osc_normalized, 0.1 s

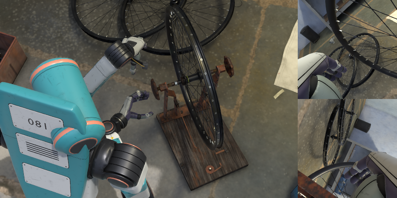R 557 -84 286, 52 -79 -33, 84 55 0, 60, tips 15 10 122, 21 85 123, 4 85 123, -13 85 119, -28 87 105. L 623 -43 539, 0 0 -100, -100 0 0, 93, tips 15 10 122, 21 -103 119, 4 -105 123, -13 -106 119, -28 -102 98. Camera -192 -471 2120, 38 19 -90, 33 -94 -6

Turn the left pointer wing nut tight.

done
